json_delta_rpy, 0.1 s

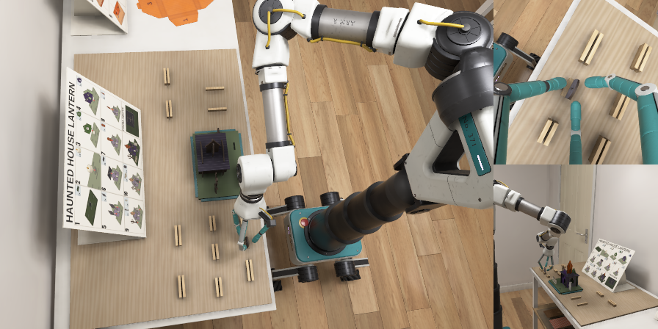R 411 51 57, 0 44 -90, 100 -1 0, 31, tips 0 -21 199, 18 10 199, -20 12 199. Base. Camera 573 191 1174, -16 -31 -94, -98 14 12

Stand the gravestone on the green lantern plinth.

{"arm": {"grip": 0.13, "thumb": {"thumb_x": 0.0, "thumb_y": 1.3, "thumb_z": 0.0}, "index": {"index_x": -1.2, "index_y": -0.9, "index_z": 0.0}}}
